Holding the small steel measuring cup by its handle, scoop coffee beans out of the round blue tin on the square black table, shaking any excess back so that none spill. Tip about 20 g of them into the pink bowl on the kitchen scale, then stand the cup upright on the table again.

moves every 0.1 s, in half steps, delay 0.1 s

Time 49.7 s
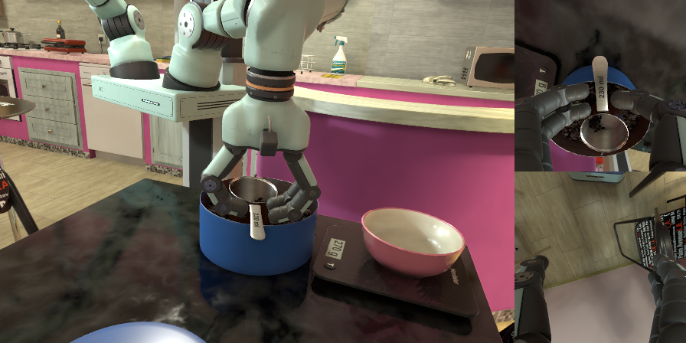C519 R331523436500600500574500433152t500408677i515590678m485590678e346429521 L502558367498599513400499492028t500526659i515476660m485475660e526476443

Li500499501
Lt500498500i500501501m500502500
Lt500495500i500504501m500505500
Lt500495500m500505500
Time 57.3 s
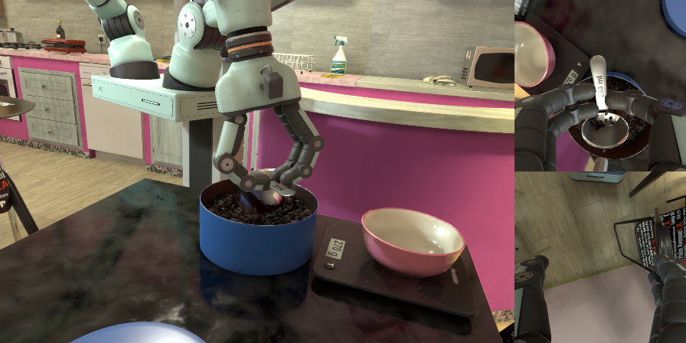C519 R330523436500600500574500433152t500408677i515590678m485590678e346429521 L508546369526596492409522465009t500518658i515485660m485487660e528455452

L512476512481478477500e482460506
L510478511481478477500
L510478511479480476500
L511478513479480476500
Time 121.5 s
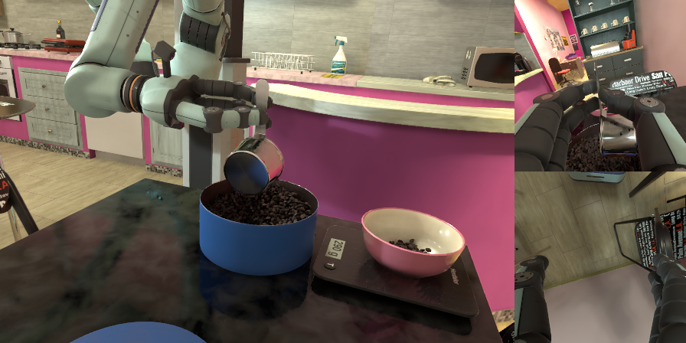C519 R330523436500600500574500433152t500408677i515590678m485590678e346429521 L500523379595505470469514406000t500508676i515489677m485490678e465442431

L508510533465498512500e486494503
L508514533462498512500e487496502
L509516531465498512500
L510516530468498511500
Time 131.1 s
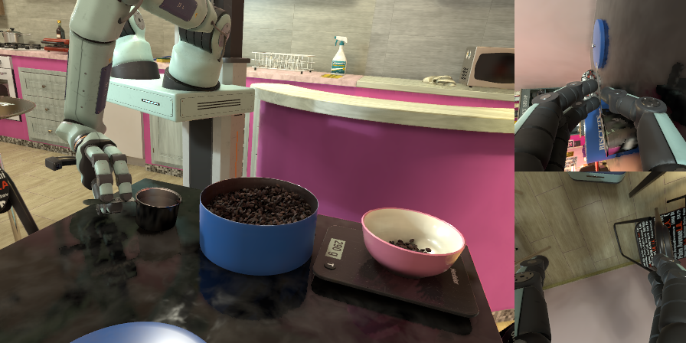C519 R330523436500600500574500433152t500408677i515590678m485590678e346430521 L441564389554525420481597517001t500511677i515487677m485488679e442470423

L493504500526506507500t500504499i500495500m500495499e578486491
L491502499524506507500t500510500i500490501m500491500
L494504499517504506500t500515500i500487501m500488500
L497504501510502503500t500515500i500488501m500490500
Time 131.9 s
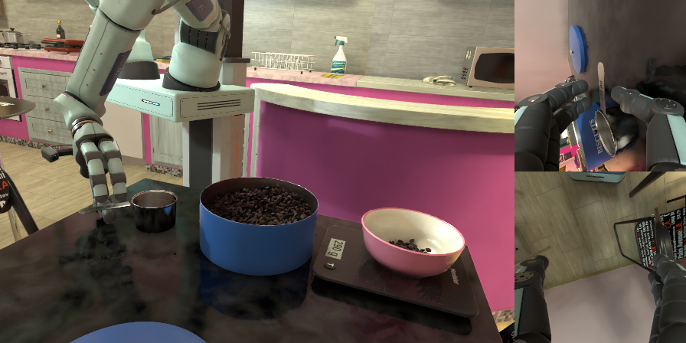C519 R331523437500600500574500433152t500408677i515590678m485590678e346430521 L439566389549543424477590536032t500528676i515473678m485475678e457467421

L490488517t500508500i500491500m500491500e486492503
L483476527t500511500i500489500m500489500e477482507
L478462536t500511500i500489500m500489500e467466513
L472448542i500493500e462452517
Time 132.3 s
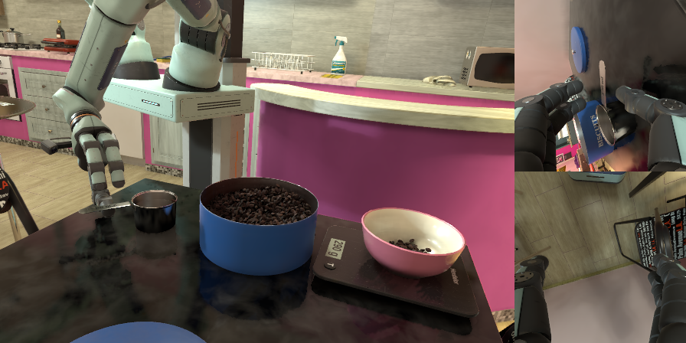C519 R331523436500600500574500433152t500408677i515590678m485590678e346430521 L437562393549543424477590536051t500537676i515463678m485464678e454465422

L473438540t500504500i500497500e465440523
L477430535e475436527
L482432529e486440527
L488440521e492446525
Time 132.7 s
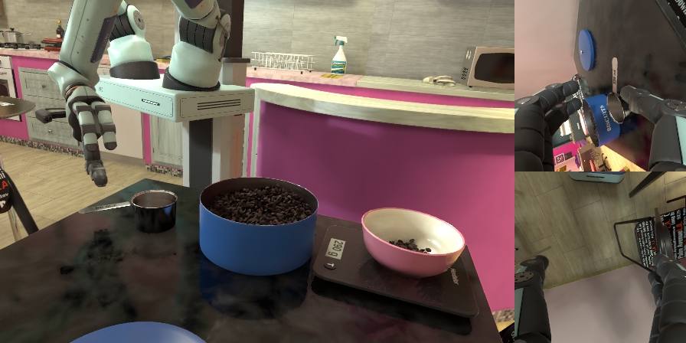C519 R330523436500600500574500433152t500408677i515590678m485590678e346430521 L431549402548543424477590536062t500543676i515459678m485459678e448453427

L492454514e495460520
L495470509e496474514
L498484503e498488508
Le498496503
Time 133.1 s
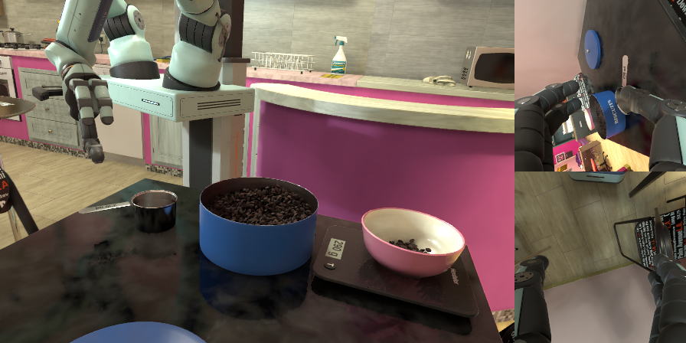C519 R331523436500600500574500433152t500408677i515590678m485590678e346429521 L430541404549543424477590536062t500543676i515459678m485459678e447443431

L500498500
hold
hold
hold
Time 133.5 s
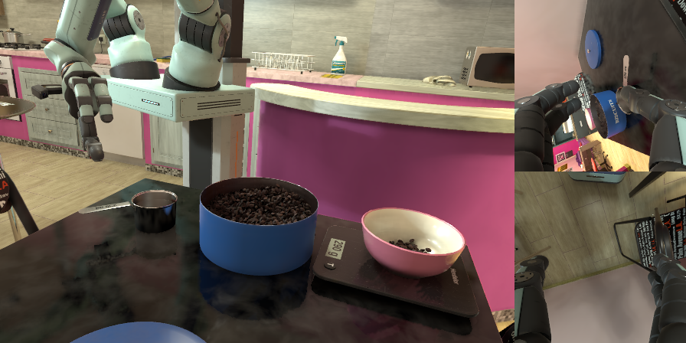C519 R330523436500600500574500433152t500408677i515590678m485590678e346429521 L430540404549543424477590536062t500543676i515459678m485459678e447443431

hold
hold
hold
hold
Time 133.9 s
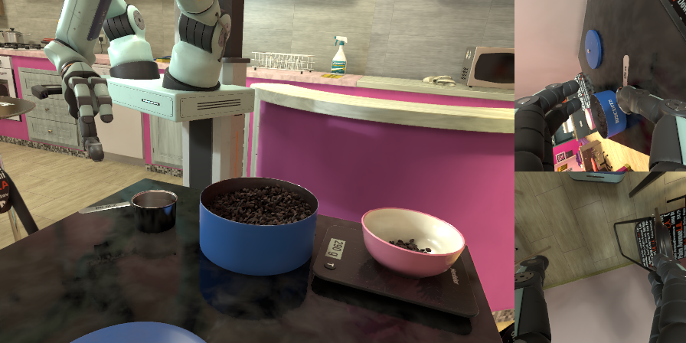C519 R330523436500600500574500433152t500408677i515590678m485590678e346429521 L430540404549543424477591536062t500543676i515459678m485459678e447443431

done
